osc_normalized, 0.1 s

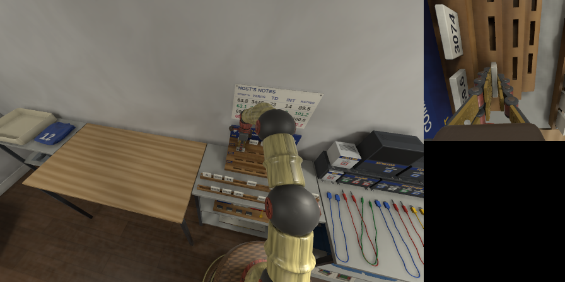R 751 -66 137, 2 -1 -100, -95 30 -2, 9. Base. Camera 59 185 991, 67 -5 -74, -8 -100 0

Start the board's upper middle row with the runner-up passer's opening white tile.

[-0.001, 0.003, 0.000, 0.000, 0.000, 0.000, 0.70, 0.000, 0.000, 0.000]
